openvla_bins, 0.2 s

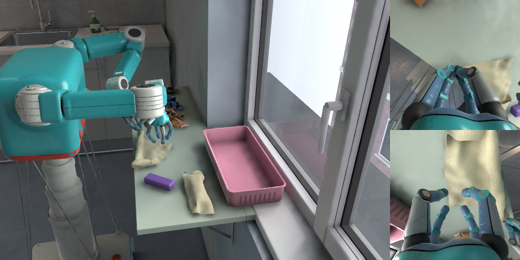R -137 34 1430, 6 88 48, -39 -42 82, 38, tips 0 -26 123, 26 0 123, 0 25 123, -26 0 123. L -249 -11 1568, 32 81 49, 93 -37 -1, 0, tips 0 5 123, 5 0 125, 0 -6 125, -9 0 125. Base. Camera 768, -1 -88 -47

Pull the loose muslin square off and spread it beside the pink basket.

132 127 139 126 124 129 78 128 128 128 128 128 128 128 128 128 128 128 128 128 129 128 128 128 128 0 128 128 128 128 128 128 128 128 128 128 128 128 128 128 128
